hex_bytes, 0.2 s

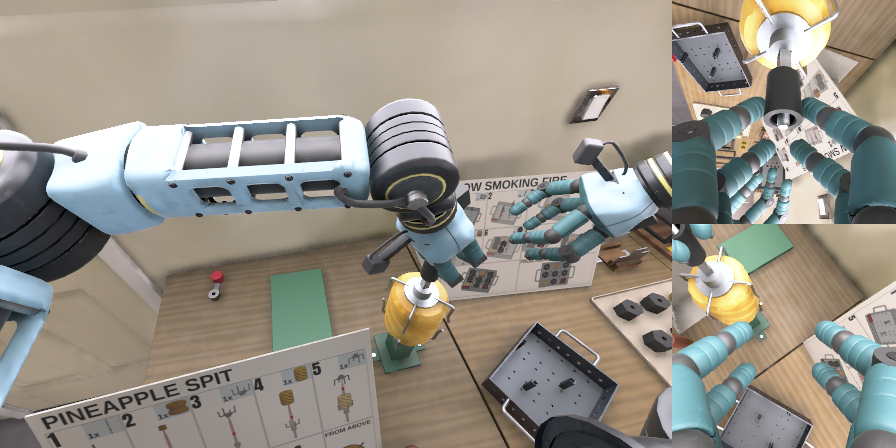R 288 320 286, -54 81 23, 39 0 92, 45, tips 19 -31 131, 19 31 131, -19 31 131, -19 -31 131. L 152 323 244, 43 87 23, -48 0 88, 22, tips 18 18 131, 19 -20 131, -19 -15 130, -19 13 130. Base. Head -13 47. Camera 689, 0 73 68, 100 0 0

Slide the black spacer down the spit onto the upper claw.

80080080080080080098F8008008008008008008008008008008008008698018C3800800800F0E8007F480080080F7FE8008008008007F47FE800800800800800
